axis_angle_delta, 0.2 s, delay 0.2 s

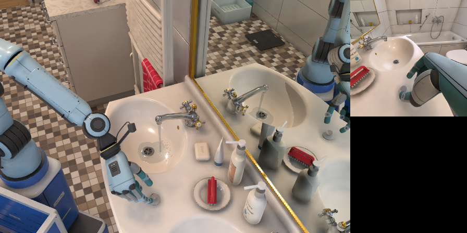R 196 -636 920, 25 -52 -82, -90 -43 0, 26, tips 18 26 148, 18 86 150, 8 52 88, -12 48 79, -25 46 71. Camera -301 -926 1822, 66 26 -71, 38 -93 0

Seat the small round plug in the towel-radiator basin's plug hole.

position: 0.5 -0.8 -2.7; rotation: 0.65 0.64 0.40 0.1; gripper: 1.6; thumb: 0.0 0.7 -0.1; index: 0.0 -0.8 -0.1; middle: -0.1 0.0 0.0; ring: -0.1 0.0 0.0; little: 0.0 0.1 0.0
